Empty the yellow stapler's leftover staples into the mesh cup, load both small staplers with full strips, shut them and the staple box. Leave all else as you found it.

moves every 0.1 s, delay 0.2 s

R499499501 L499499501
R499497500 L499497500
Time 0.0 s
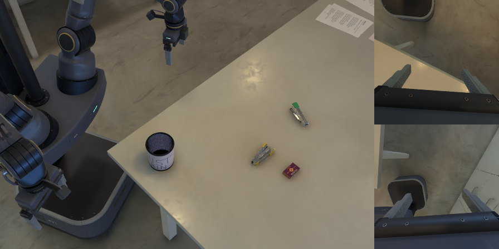C553 R409736364500600500463500407110e351663415 L488750526500600500537500593110e422663558

R499492500e500493500 L500492500e501493500
R500485501e500485500 L500486500e501485500
R499480501e500480500 L499480501e500480500
R499475501e500479500 L499475501e499479500
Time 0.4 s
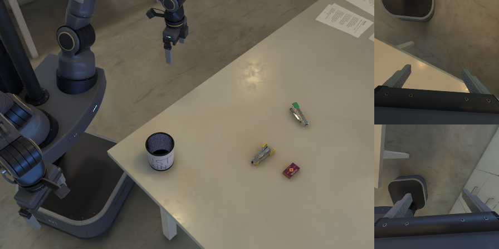C553 R409733364500600500463500407110e351662415 L488747526500600500537500593110e421662558

R499474500e500479500 L499474501e499479500
R499477500e500479500 L499478501e500479500
R499479501e500480500 L499479500e500480500
R499479501e500480500 L499478500e500479500
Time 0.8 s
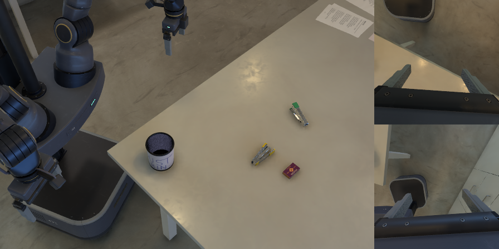C553 R409723364500600500463500407110e351653415 L488737526500600500537500593110e421653558

R499480501e500480500 L499480501e500480500
R499480500e501480500 L499481501e501480500
R500480501e501480500 L499480500e501480499
R499480501e500480499 L499480500e500480499
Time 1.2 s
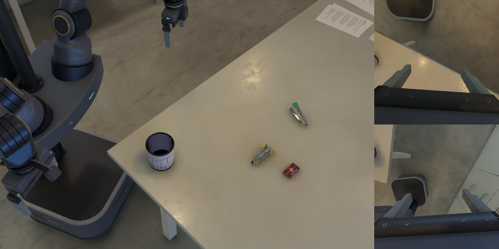C553 R409714364500600500463500407110e350644415 L488728526500600500537500593110e421644558

R499479501e500480499 L499479501e500480500
R499481500e501480500 L499482501e501480500
R499487500e501482499 L500488501e503482499
R499495501e501490499 L500494500
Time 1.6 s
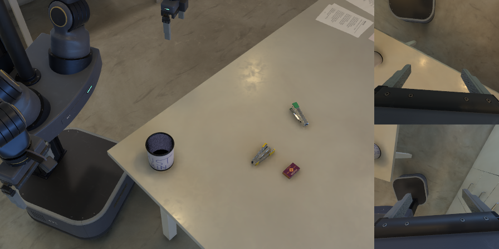C553 R409705364500600500463500407110e350635415 L487719526500600500537500593110e421635558

L499498500
hold
R499498500
hold
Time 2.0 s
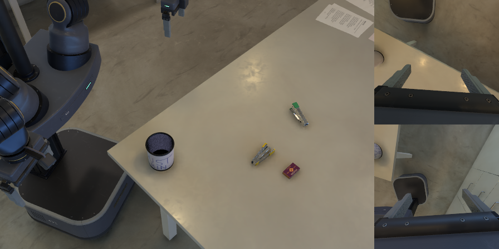C553 R409703364500600500463500407110e351630415 L488718526499600500537500593110e422631558

hold
B502504498
B505510495
B508517492
B511524489
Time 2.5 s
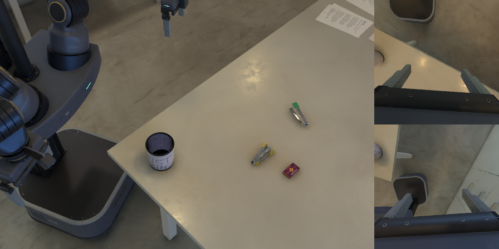C553 R409703364500600500462500407110e351630415 L488717526500600500537500593110e422631558

B515531485
B518537483
B521543480
B524548477
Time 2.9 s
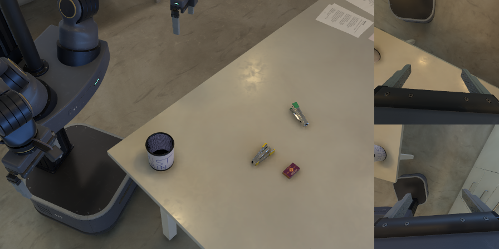C553 R413703370500600500459500409110e357630423 L497717529500600500541500591110e433631563

B526552475
B527556474
B529560472
B530561471
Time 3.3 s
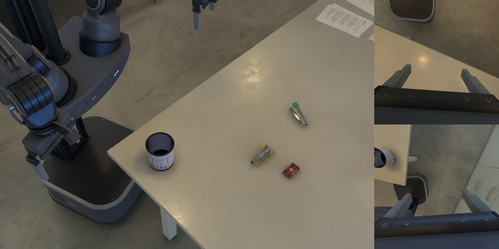C553 R421703382500600500453500412110e369630439 L516717535500600500547500588110e454631573

B531562470
B532564470
B532564470
B530561471
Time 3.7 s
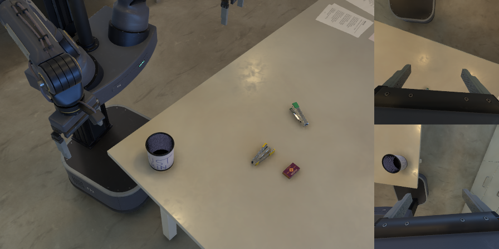C553 R433703397500600500446500416110e386630457 L541717541500600500554500584110e483631584

B529559472
B529558472
B527554474
B524550477
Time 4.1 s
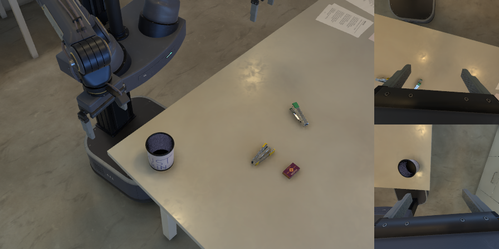C553 R447703411500600500438500421110e406630475 L568717544500600500562500579110e513631593

B522545479
B519539482
B516534484
B513527487
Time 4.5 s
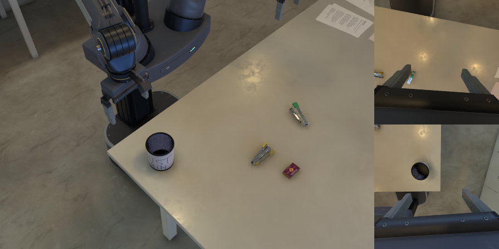C553 R460703421500600500433500426110e422630489 L590717546499600500567500574110e538631598

B510520490
B506513493
B503506497
B508501500
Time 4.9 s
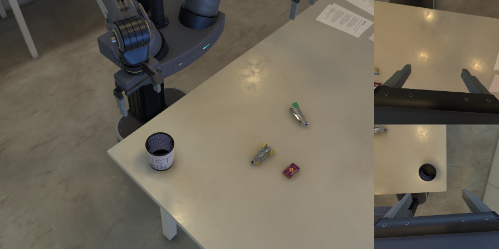C553 R467703426500600500430500429110e432630495 L602717545500600500570500571110e553631600

B521500500
B536500500
B545500500
B547500500
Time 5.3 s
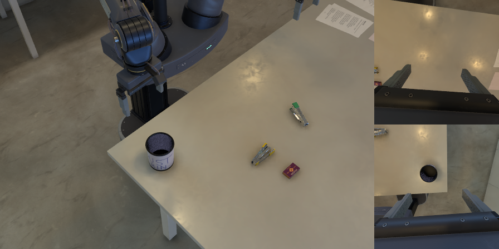C553 R469703425500600500429500429110e436630493 L605717543500600500571500571110e557631597

B539500500
B524500500
hold
hold
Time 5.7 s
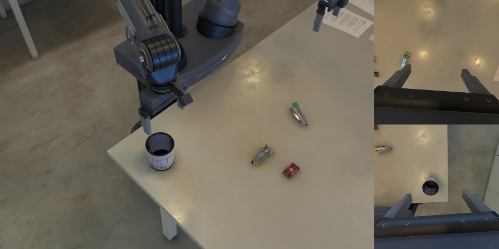C553 R484703410500600500429500429110e450630480 L620718528499600501571500571110e571631584

hold
hold
hold
hold
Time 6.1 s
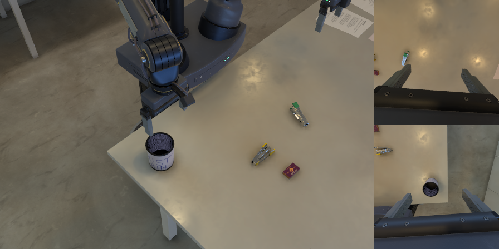C553 R484703410500600500429500429110e451630479 L620717528500600500571500571110e572631583

hold
hold
hold
R507497503
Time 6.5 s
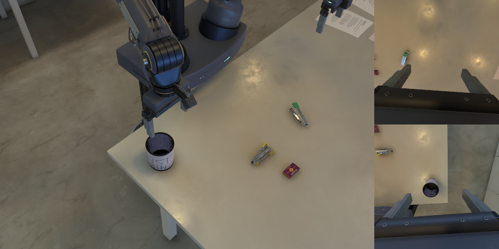C553 R485703409500600500429500429110e451630478 L621717527500600500571500571110e572631582

R516496506500501500500
R529502511500502500500
R541510515500502500500
R548519517500502500500
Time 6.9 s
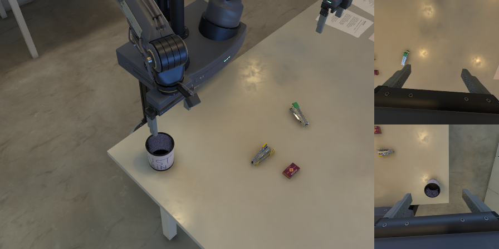C553 R488702410500600500429500430110e452630478 L621717527500600500571500571110e572631582

R549527517500502500500
R548532517500502499500
R547534517500502499500
R546535517
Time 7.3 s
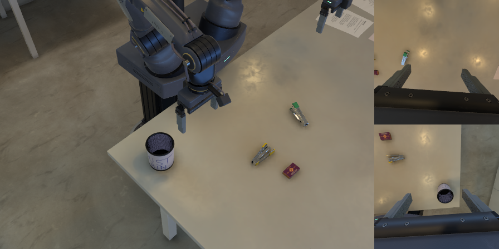C553 R508710417499600500427500432110e457631472 L621717527500600500571500571110e572631582

R544536516500501499500
R544538515500502499500
R543538515499502500500
R542539515499502500500
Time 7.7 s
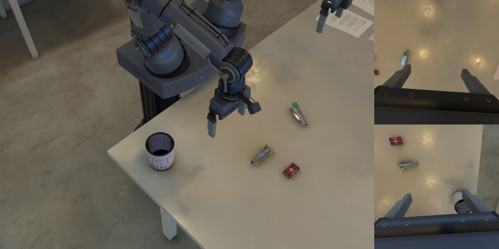C553 R529726424500600501425500434110e469635463 L621717527500600500571500571110e572631582

R540539513
R539541513500501499500
R537543513500502499500
R532543511500502499500
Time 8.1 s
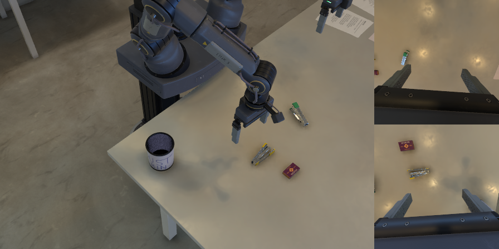C553 R547744430499600500423499436110e487642455 L621717527500600500571500571110e572631583

R526541509
R518532506500501499500
R510522503
R503511501
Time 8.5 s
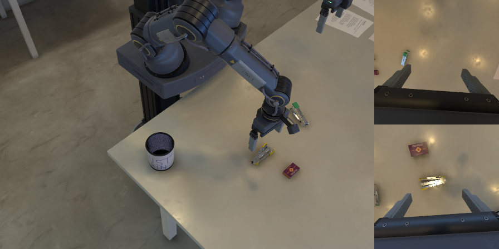C553 R562763436499600500422500438110e504653451 L621717527500600500571500571110e572631583

hold
hold
hold
hold
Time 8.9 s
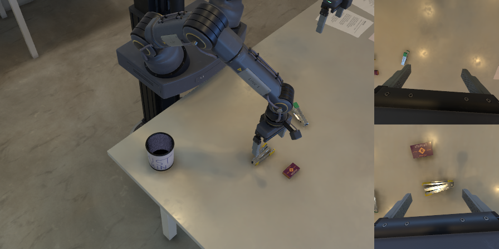C553 R565769436500600500421500438110e509657450 L621717527500600500571500571110e572631583

hold
hold
R499498501
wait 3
R499508499
R499518499
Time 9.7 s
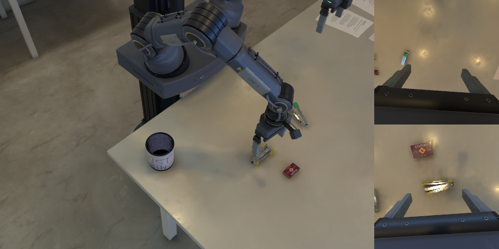C553 R565769436500600500421500438110e509657450 L621717527500600500571500571110e572631583

R498528499499500500500
R498535499e513522491
R498532499
R499524499
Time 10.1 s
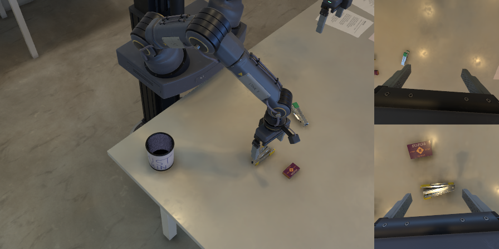C553 R565776436500600500421500438110e512661449 L621717527500600500571500571110e572631583

R499516500
R499510501
R499504500
hold
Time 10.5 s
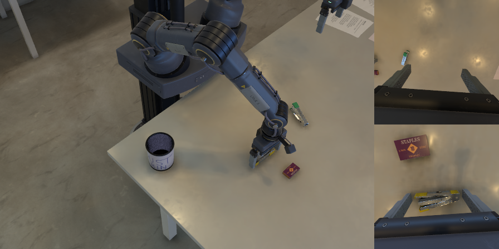C553 R564788436500600500421500438110e516669446 L621717527500600500571500571110e572630583

hold
R500499501500500500460
R500499501500500500460
R499499501500500500460
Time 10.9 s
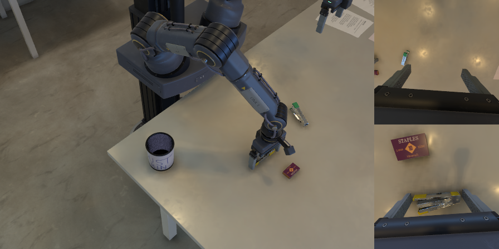C553 R564789435500600500421500438110e516669446 L621717527500600500571500571110e572630583

R499499500500500500460
R499499500500500500490
R499499500500500500490
R499499501500500500490
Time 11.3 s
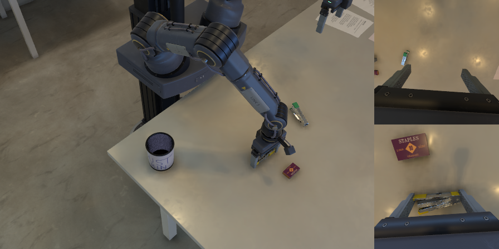C553 R564789435500600500421500438094e516669446 L621717527500600500571500571110e572630583

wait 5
R499493500 L498495499499494501460
R500486501501502499500 L497491496497486504460
R501476504503508499500 L495489490494476507460
R502469507506516498500 L494490485493467510460
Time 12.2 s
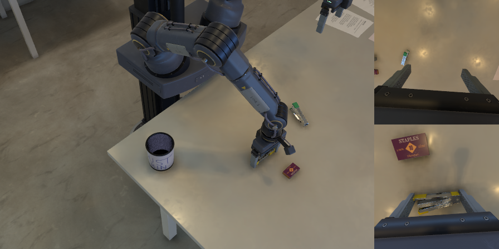C553 R564788435500600500421499438094e516669446 L621717527499600500568501573110e572630583

R506469513510526497500 L492493480494462512460
R509473518513534496500 L491499477495461514462
R511478521514538496500 L491504474496462516500
R513482523515539495500 L490507474497462517500
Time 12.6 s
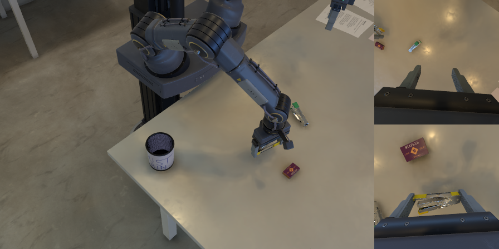C553 R566776439504600508409507460094e510662447 L618713521488599488527515595060e573631581

R514484525515539495500 L490509473498463518500
R514484524515539495500 L489510472499464520500
R515483524515539495500 L489512471501463522500
R515482522515540495500 L488514470502464523500
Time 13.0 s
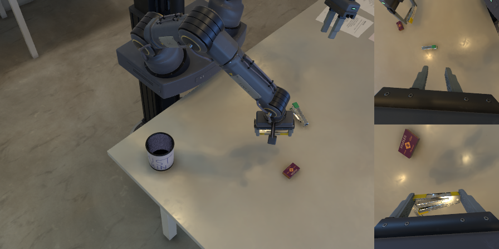C553 R572768449520595523403515520094e506657448 L615716509475593472466518592036e577632576

R514479520515540495500 L487516468503465525500
R511477517514537495500 L488516469504467526500
R508478513512530496500 L488516470506469527500
R505481508509523497500 L487517470507470528500
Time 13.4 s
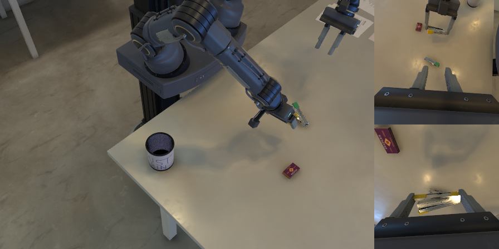C553 R578760458542587525435510575094e501651451 L610722495462582458420494560036e583636568

R503488504505513499500 L485518469507471529500
L484519469508473530500
L483519469509475530500
R499499500500500499500 L483518470509477530500
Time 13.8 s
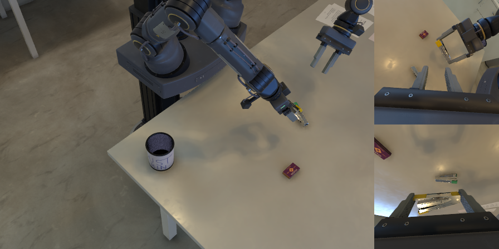C553 R581753462553582520465500594094e498646455 L605730481452569445413453518036e589642558

L486513478507483523500
L489509486505490515500
L494504494502495506500
hold
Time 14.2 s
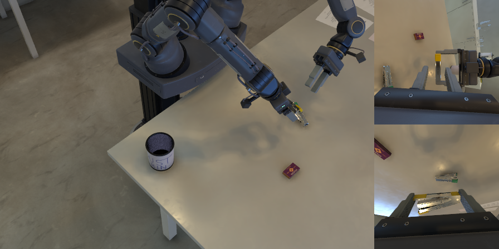C553 R581753462554582520466500594094e497646455 L598738468445554436441421484036e595650549

L499499501500500500500
hold
hold
hold
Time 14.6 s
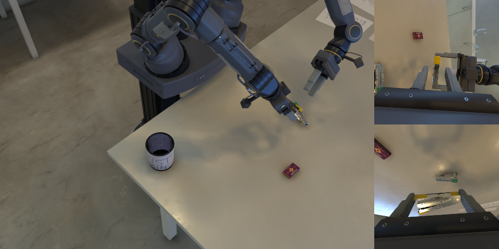C553 R581753462554582520466500594094e497646455 L597739467445552435446418480036e596651548

hold
L498499501
L498498501
hold
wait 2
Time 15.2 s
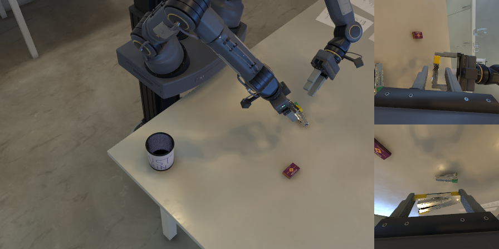C553 R581753462554582520466500594094e497646455 L597739467445552435446418480036e596651548

L496503496
L492507492
L487511486
L485513484
L485512485
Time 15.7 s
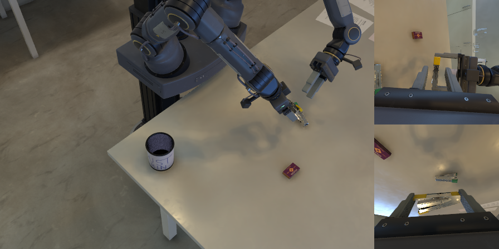C553 R581753462554582520466500594094e497646455 L595741465445552435446418480036e596652546

L489509489
L493506493
L495503496
L497501498
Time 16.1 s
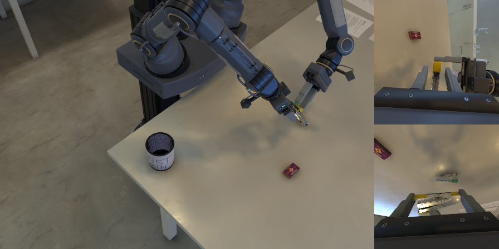C553 R581753462554582520466500594094e497646455 L590746458445552435446418480036e596655541

hold
hold
L500499501500500500464
hold
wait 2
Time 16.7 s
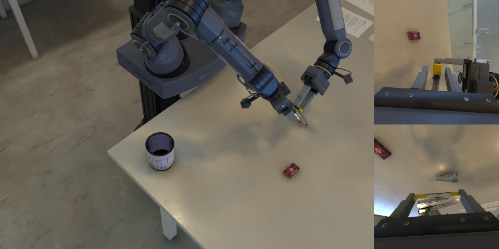C553 R581753462554582520466500594094e497646455 L589747457445552435446418480036e596656540

hold
hold
hold
hold
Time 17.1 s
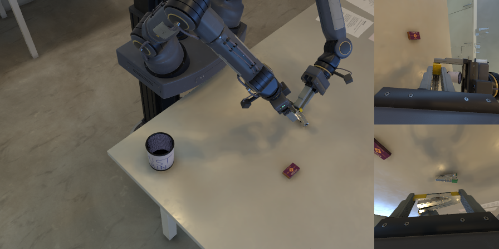C553 R581753462554582520466500594094e498646455 L589747457445552435446418480017e596656540

R499499500500500500516
hold
hold
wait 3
R498497500
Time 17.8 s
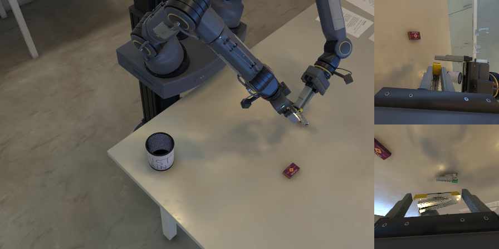C553 R581753462554582520466500594110e498646455 L589747457445552435446418480017e596656540

R495492499
R489484497e484492502
R482475494500499499500e474488504
R479476489502495497460 L498499501499501498500
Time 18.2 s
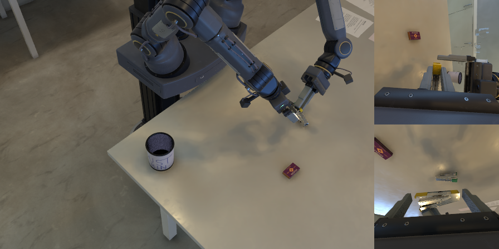C553 R580750461554582520466500594110e496645455 L589747457445552435446418480017e596656540

R481484483506488493460 L497499501499504495500
R485497476509482489460 L495499500499508491500
R488508472512477485500 L493499500498514485500
R490512472513474483500 L491498501497518480500
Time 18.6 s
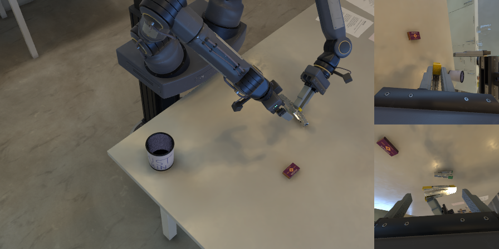C553 R572742455556576531454498589110e483644452 L588747457445554437441421483017e596656540

R491513474513475483460 L490498501497520477500
R497512486510479486460 L490498501497521476500
R507508505507486491462 L491497501497521477500
R515504520504492495500 L491497502497521477500
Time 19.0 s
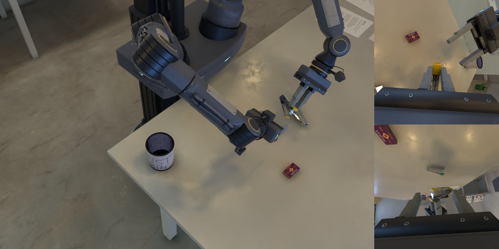C553 R568748443554554564425498566061e478666432 L584747457449569449418443506017e590651537

R519501527 L491497502497522476500
R517500525 L492498501497521476500
R512499518 L493498500497519477500
R507499511 L494497500497517481500
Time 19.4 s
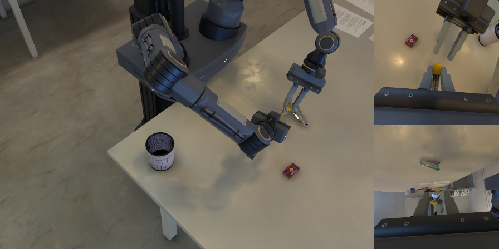C553 R574749451550547573418500557030e484675428 L580746457462584461410476536017e580646535

R503499506 L496497501498512487500
R501500503500500500470 L497499501499507493500
L499499500500502497500
R500499501
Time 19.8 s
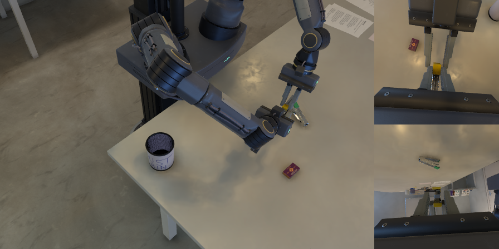C553 R577749455550547572418500557030e486675429 L578745457475590465417499556017e572642534

hold
L499500502
hold
hold
hold
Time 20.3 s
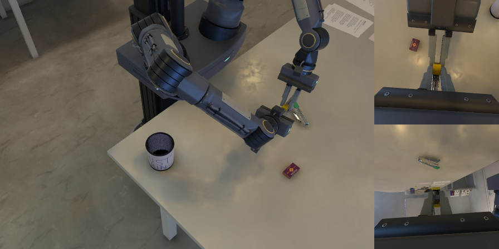C553 R577749455550547573418500557012e486675429 L578745457477591465418500557017e571641534

L499498502498501501500
R500498500501501499500 L499495502497501503500
R499498499503500497500 L499491502494501505500
R498499497505500496500 L499487502491500507500
R498500497506501496500 L500481502487500510500
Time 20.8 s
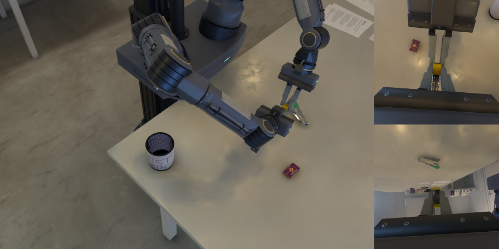C553 R577749455551546573418500557012e486675428 L578745457475590463418500557017e572641535

R497502496506501496500 L500475503483501512500
R497504494506501496500 L501470505480501514500
R497502495508501495500 L503470507480500515500
R497497496508501494500 L504476508481500514500
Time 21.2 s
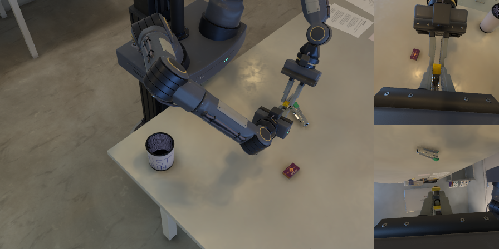C553 R577747455553535577418500557012e484681426 L578739457464578448418500557017e583642544

R497497496509501494500 L504477509481500514500
R498497497510501494500 L504478510480500515500
R498497497510501493500e493526494 L505480510480501515500
R498496497510501493500 L505481510480501515500
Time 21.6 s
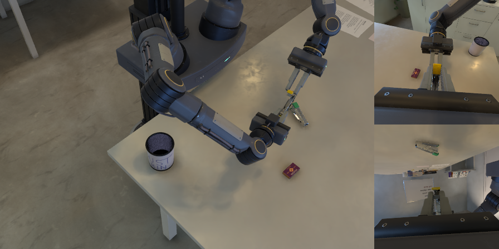C553 R576747453555521581417500556012e482689423 L580728459450549428418500557017e597648559

R498496497509501494500 L505483510480500515500
R498496498509501494500 L505484511480500515500
R498496499510501493500 L505485511480500514500
R499496498510501493500 L506487511480500514500
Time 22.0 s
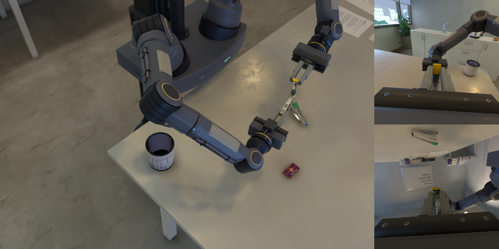C553 R575746452556504583417500556012e480698421 L582720463443513419418500557017e608659567

R499496499510501494500 L507488511480500515500
R499496499510501494500 L507490511480501515500
R499496499509501493500 L506491511480501515500
R499496499509501493500 L506493510480500515500
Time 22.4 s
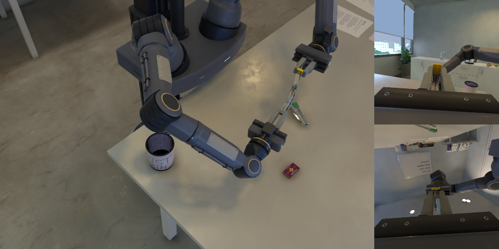C553 R575744452556487582417500556012e479707420 L585715467445476420418501557017e617674570

R499496499509501494500 L505494509482500514500
R499498499507501496500 L504496507486500511500
R499499499504501497500 L502497506491501507500
L500498504495501504500
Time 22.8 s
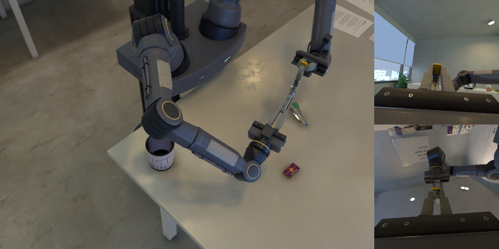C553 R575742452554470579417500556012e480715421 L588712471453443432418501557017e623694569

hold
R498501499
hold
L499499501500500500500
